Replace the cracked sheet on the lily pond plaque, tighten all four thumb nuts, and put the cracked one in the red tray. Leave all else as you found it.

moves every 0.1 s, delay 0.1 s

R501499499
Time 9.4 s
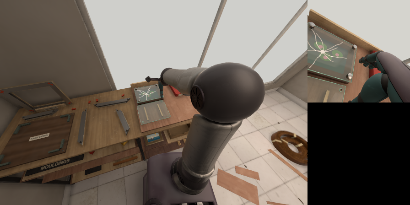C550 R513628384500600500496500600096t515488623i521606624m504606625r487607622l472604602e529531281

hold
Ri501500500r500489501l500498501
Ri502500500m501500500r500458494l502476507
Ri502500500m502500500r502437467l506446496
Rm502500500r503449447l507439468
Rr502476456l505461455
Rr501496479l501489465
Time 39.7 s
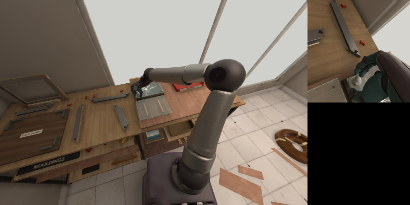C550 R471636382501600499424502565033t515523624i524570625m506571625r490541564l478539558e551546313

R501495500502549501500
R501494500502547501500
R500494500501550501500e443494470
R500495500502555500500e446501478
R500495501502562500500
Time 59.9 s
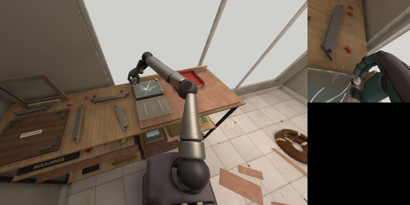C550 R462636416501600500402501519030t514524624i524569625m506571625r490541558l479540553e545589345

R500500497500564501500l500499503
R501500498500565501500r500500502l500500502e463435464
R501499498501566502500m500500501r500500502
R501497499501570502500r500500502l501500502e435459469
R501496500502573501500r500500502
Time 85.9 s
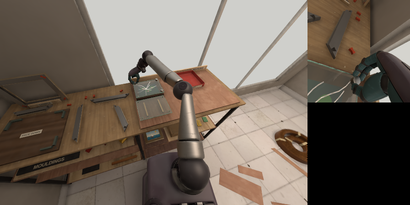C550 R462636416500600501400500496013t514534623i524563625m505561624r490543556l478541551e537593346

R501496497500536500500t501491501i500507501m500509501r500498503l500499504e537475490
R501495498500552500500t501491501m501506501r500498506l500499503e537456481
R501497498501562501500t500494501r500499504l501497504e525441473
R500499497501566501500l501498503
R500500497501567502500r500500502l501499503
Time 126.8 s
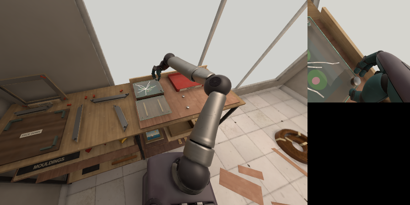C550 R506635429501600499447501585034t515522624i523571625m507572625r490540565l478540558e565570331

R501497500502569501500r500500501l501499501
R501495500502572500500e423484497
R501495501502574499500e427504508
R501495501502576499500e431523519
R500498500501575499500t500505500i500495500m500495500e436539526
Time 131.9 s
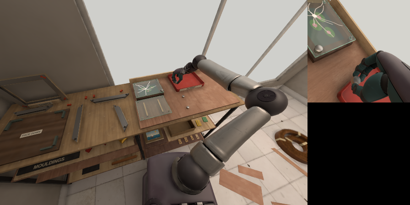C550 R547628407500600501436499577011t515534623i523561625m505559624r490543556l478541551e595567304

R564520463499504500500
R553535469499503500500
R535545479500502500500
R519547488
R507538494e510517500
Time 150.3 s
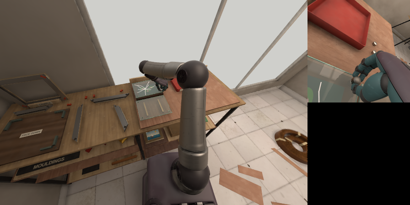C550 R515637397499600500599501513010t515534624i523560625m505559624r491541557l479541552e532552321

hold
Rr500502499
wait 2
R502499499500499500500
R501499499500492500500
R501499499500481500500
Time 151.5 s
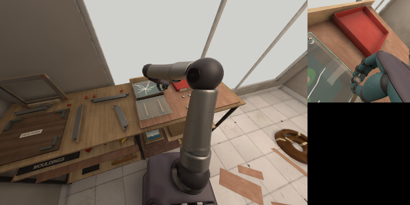C550 R516637397500600500582500558010t516534623i523561625m505559624r490543556l478541551e539545313

R500499497500427500500
R500500498501430500500
R500500498501433501500e571517495
R500500498501436501500t501523491i498487495
R499500499501436501500e601560519
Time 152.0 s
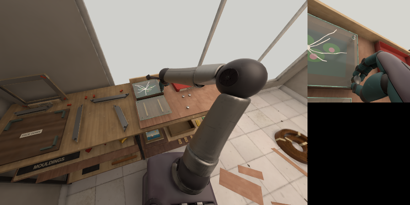C550 R516637397501600499501501600010t516535623i523562625m505560625r490543556l478541551e556541303

R500499499501436502500
R500498499500433502500
R500498499500430502500
R500498499500426502500e535600547
R500498499500424502500
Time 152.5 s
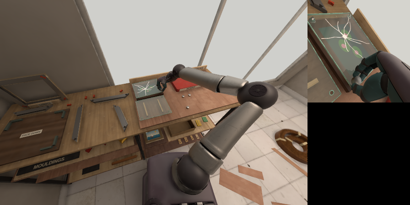C550 R515637397502600500425502566010t515535623i523561624m505559624r490543556l478541551e590568312

R500498499499422502500
R500499498499423502500e458552557
R499499498498433502500
R499499497498448502500t501520492i498489496
R499498497498466501500t500508497i499495498m500496498
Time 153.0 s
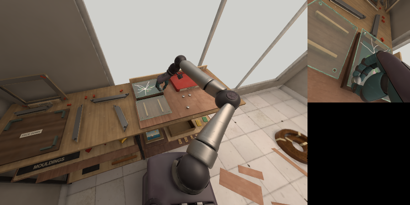C550 R516637398501600502403501475010t515535623i523561625m505560625r490543556l478541551e585594331

Rt500499500i500501500m500501500
R500497497499498500500t500497500i500503500m500503500
R500496498499512500500t500496500i500505500m500505500
R501496499500532500500t500491500i500510500m500510500r500498504l500499502e528493481
R501496499500551500500t500491500i500506500r500499503l501498505e542484466
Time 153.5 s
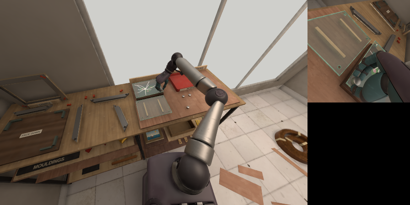C550 R516636397500600500412500452017t515531624i523564625m505563625r490543556l478541551e579595336

R501497499500566500500i500503501m501505501r500498507l500499504e548473454
R501497498500574501500t500498500m501501500
R500499497500576501500r500500504l500500502
R500499497501575502500t500500501r500500502
R499500497501573502500r500500502l500500502e471408451
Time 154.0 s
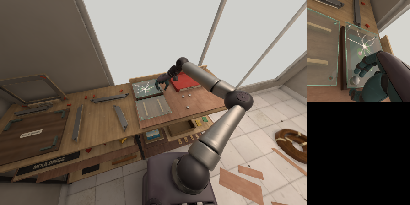C550 R516635397502600500404502529033t515523624i523570626m506571625r490541563l478540556e593584321

R499501497501570501500l500500502
R500501497501567501500
R500500498501565501500r500499501e401421470
R501497499502565501500
R502495500502568500500i501501500l501499501e411464489
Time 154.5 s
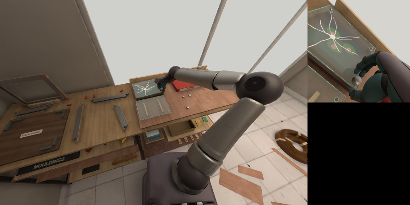C550 R515637397501600498465502594032t515523625i523570625m506571625r490541565l478540559e572549305

R502495501502571500500i501502500e427483502
R501495502503574499500e442499517
R500495501503576499500i500501500
R499497500502578499500
R499499499501577499500t500505500i500496500m500497500
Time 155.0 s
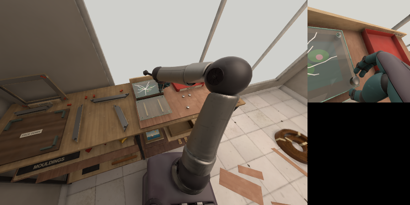C550 R516636397499600499553502585033t515523625i524571625m506571625r490540566l479539560e545541306

R499502498500566499500t500506500i500489500m500489500e467531543
R499504498499551499500t500506500
R499504497499533499500t500506500i499494500m500495500
Rt500505500i500497500m500498500
R500501498t500501500i500499500
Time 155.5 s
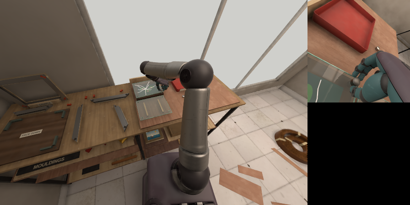C550 R516636397499600501598500520016t515529625i524561626m506561625r490540566l479539560e533550319

Rt501509497i499494498m500495498r500501499l500500499
R501500499499501500500t502519493i498489496m499490496r500500497l500500497
Rt502521491i498488495m499490495l501500497
Rt503521491i498488495m499490495r500500497
R501499499500499500500t503519493i498489496m500491496r500500497l501501497
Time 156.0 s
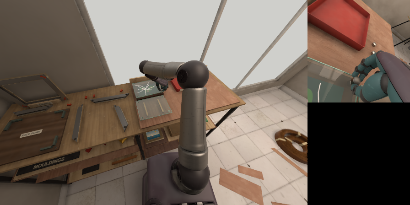C550 R515636397500600500599500513011t515533624i524560625m506559625r490540564l479539557e532552321

R501499499500493500500t502516495i498490497m500494498r500500497
R501499499500484500500r500500497l500500498
R501499499500467500500m500494497r500500497l500500498
R501499499500449501500t502515495i498491497m500494497l500500498e525476469
R501499498500435501500t502514496m500495498r500501498l500501498
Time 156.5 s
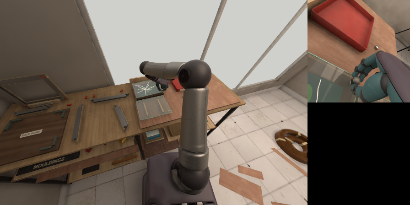C550 R515636397500600500597500526011t515533624i524559625m506559625r490540560l479539554e533550319

R501499498500427500500
R501499498501425500500t502514495r499501499l500501499e541479462
R501500497501426500500t502516494m500494497r499501499l500501499
R501500497501429501500t502518494i497490496
R501500497501433501500t502520493i497488495m500492496r500501499l500501499e567513493
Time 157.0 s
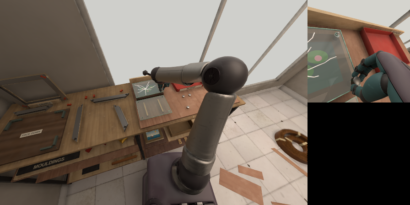C550 R516637397500600499539501592011t515533624i524560625m506558624r490541557l478541551e547541305

R501500498501436501500t502522491i497485494m500490495r500501499
R501500499501437501500t502522491i497484494m500489495e599555517
R501499499501436501500r500502499
R501498499501434502500m499489495
R502498499500431502500
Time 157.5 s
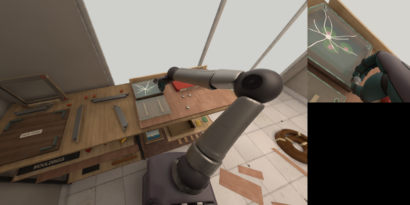C550 R515637397502600499456501590011t515534623i523560625m507559624r490542556l478542551e576552306

R502498499500427502500e543602546
R502498500500425502500
R502499500500423502500
R502499499499422502500e461554556
R501499499499430501500t501521491m500490495
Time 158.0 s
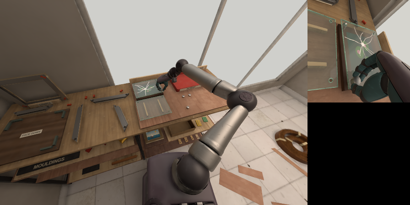C550 R516637397501600501402501518011t516534623i523561625m506559624r490543556l478542550e592587323

R500499498499445501500t501520493i499485495m500491496
R500499498499463501500t500510497i500493498m500496498
R501499498500479500500t501500500i500501500m499500500
R501498498500495500500t501498500i499503500m500502500
R501496498500509499500t501496500i499505500m500504500
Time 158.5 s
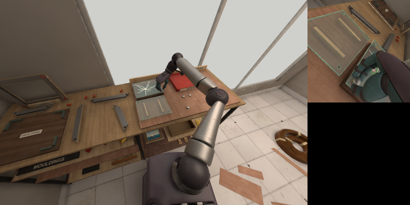C550 R516636397499600500413499450012t515533624i524561626m506559625r490543556l478542550e578596336

R501496499500528500500t500491500i499509500m500511500r500498502l500499502e525494483
R501496499500548500500i500508500m500512500r500499504l500499503e540486469
R500497499500564500500m500508500r500498507l501498506e548476456
R500497498500573501500m501502501l501499503
R499498497501576501500i501500500r500500504l500500502
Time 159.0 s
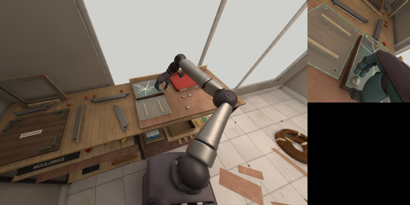C550 R516635397501600500401501486033t515523624i523571625m506572625r490542560l478540554e587592329

R499499497501575502500r500500502l500500502
R499500497501573501500m500499500r500500502e476411450
R499501497501570501500
R499501498501568501500r500500502l500500502
R499499498502566501500r500499501
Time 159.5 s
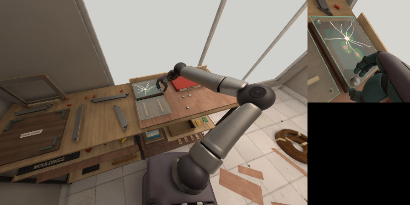C550 R515636397502600499433502574033t515523624i524571625m506571626r490541564l478540557e587564310

R500497499502565501500r500499501e400437475
R501495499502567501500l501499501
R502494501503570500500e426480499
R501494501503573500500e439496514
R501495502502576499500e450509528
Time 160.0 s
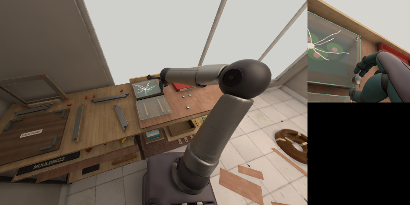C550 R515636397499600498513503599033t515523624i524570625m506571625r490540566l479539560e553540303

R500497501502577499500e455519538
R500499500500578498500i500499500m500498500
R499502498500569498500t500511501i500489500m500489500
R498504497499555499500m500492500
R498504497499536499500i500494500m500494500
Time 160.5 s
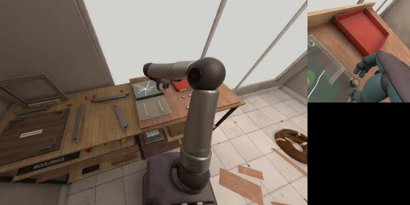C550 R516635398499600501590501544028t515524624i524568626m506568626r490540566l479539560e536546315

R499503497499520499500t500502500i500499500
Rt501507497i499496499m500495498r500500499l500500499
Rt502517493i498490496m499489495r500500497l500500498
Rt502523491i498487495m499487494l501500497
Rt502523491i498487495r500500497
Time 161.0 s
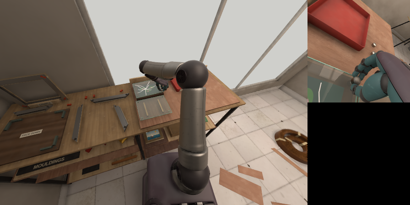C550 R515636397500600500599500513012t516533624i524561625m506561625r490540565l479539559e531551321

Rt502524490m500488494r500500497l501501497
R501499499500495501500i497487495m500487494r500500497
R501499499500487501500r500500497l500500498e509494494
R501499499500471501500t500516494i497491497m499490496r500500497l500500498
R501499499500452500500l500500498
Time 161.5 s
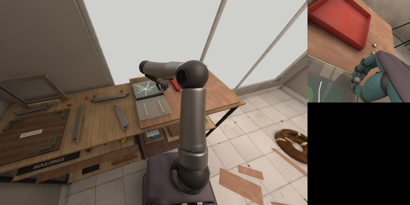C550 R515636397500600500599500517011t516534624i524559625m507561625r490540560l479540555e532551320

R501499499501437500500i498491497m499491496r500501498l500501498e531473462
R501499498501428500500t501515495
R501499497501425500500t502518494m500491496r499501498l500501499
R501499497501426500500t502521492i498490496m500489495r499501499l500501499e544485467
R501499497500429500500t502525490i498488496m500488495
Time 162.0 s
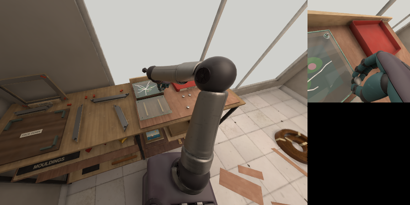C550 R515636397500600499560501580011t515533624i524559625m506560625r490541557l479541552e543542308

R501499498501432500500r500502499l500501499
R501499499501435501500i498487495m500487494e581527503
R501499499501436501500t502522491
R502499500501437502500t502520492i497489496m500489495
R502497500501435502500t503518493i497492497m500490496e597592531
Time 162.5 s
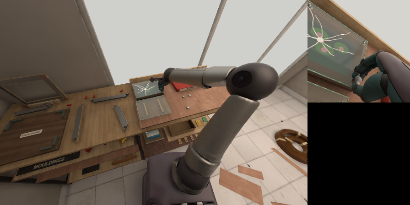C550 R515637397502600499474502597009t514535623i525558624m506560625r490543556l478542551e566546304

R502497500501432503500t503517494i498493498m500491497
R503497501500428503500
R502498501500425502500
R501498500499423502500t501515495i498493498m499492497e489576555
R500499499499422502500t500512496i498494498m499493497
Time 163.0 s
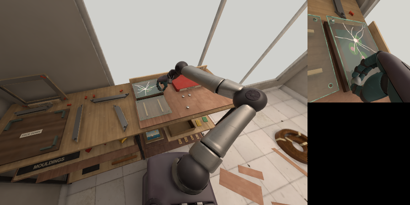C550 R516636397502600500409501541011t516534624i524559625m507560625r490543556l478542551e593579318

R500499498498428502500t500510497m500494497
R500499498498441502500t500509498i499495498
R500499498498459501500t500505499i499497499m500497499
R500499498499476500500t500501499i500500501m499500500
R500498498499492500500t500499499i500503500m499502500
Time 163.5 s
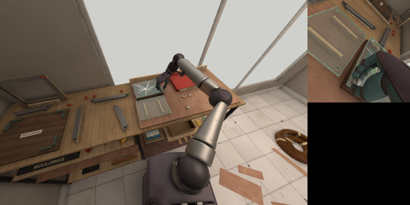C550 R516636397500600501410500457012t515532624i524559625m506560625r490543556l478542551e580595335

R500497498500506500500t500497500i500504500m500504500e504502499
R500496498500524500500t500492500i500511499m500510500r500499502l500499501
R500496498500544500500t500490500i500510500m501510500l500498504
R501496498500561500500t500494500m501506500r500498506l501497504e546475458
R501497498500571500500r500499504l501499505e544462449
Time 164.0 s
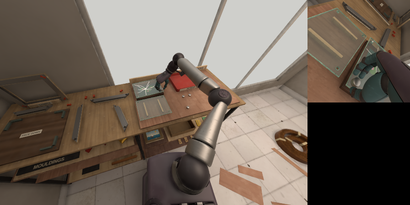C550 R516636397500600500406500466029t515525624i524568625m506569625r490542558l478541552e583594333

R500498498500575501500
R499499498500576502500r500500502l500500503
R499500497501574502500r500500502
R499501497501571501500r500500502l500500502e452404454
R499501497501568501500r500500502
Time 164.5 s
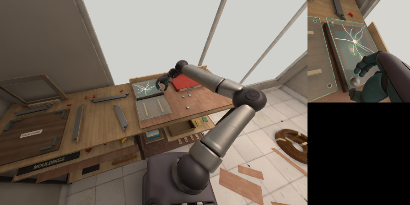C550 R516635397501600499418502557034t515522624i524571625m507571625r490541563l478539558e592573314

R500500498501566501500r500500502
R500498499502565501500e398433474
R501495500502567500500r500499501
R502494500503570500500e420475496
R501494501503573500500e436493510
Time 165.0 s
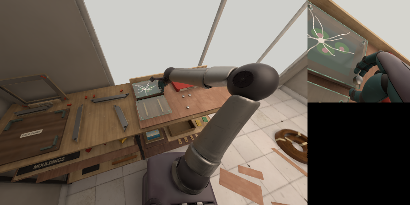C550 R515637397500600497491503600033t515522624i524571625m507571625r490541565l478539559e560543303

R501494501503575499500e448507524
R500496501502577499500e454518536
R500498500501578498500e458527544
R499501499500572498500t500510500i500489500m500489500
R499503498499558498500t500511500
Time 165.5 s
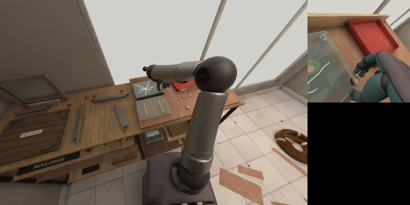C550 R516635398498600500578501563033t515522624i524571625m507571625r490540566l478539559e540543311

R499504497499540499500t500502500i500499500m500499500
R500503497499523499500t501510497i499495498m499496498r500501499l501500499
Rt502518494i498491497m499491496r500500497l501500497
Rt503527490i498485495m499486494
Rt502520493i498487496m500491497r500500497
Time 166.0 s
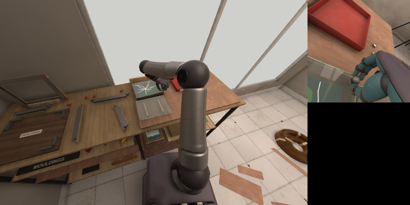C550 R515636397500600500599500514012t515534623i524563625m506561624r490540565l479539558e532551320

Rt501514495i498490497m500495498r500500497l500500498
Rl500500498
R501500499500496501500r500500497l500501498
R501500499500488501500t502517493i498488496m500494497r500500497l500501498
R501500499500474501500t502520492i498487495m500492496l500501498
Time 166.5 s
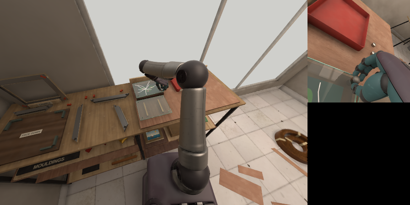C550 R515636397500600500599500513011t515535623i524563625m506559624r490540560l479540554e532551321

R501500499500456500500t502522491i498485495m500491496r500501498l500501498e521478474
R501500499500440500500t501516494i498489496m500494498l500501498
R501500499500429500500t501514495i498490497m500495498
R500500498500425500500t502515495r499501499e539477460
R500500498501426500500t503518494i499489497m500494498
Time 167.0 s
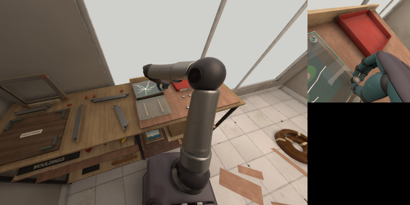C550 R516636398500600499577501564011t515535623i523562625m506559624r491541557l478542551e539544311

R500501497501428501500t503521492i498487496m500492497r499501499e550494476
R499501497501432501500t503523490i498486495m500491496r500502499
R499501498501434501500t503522491e578523501
R499501498501436501500i498485494
R499500499501436501500e603568523
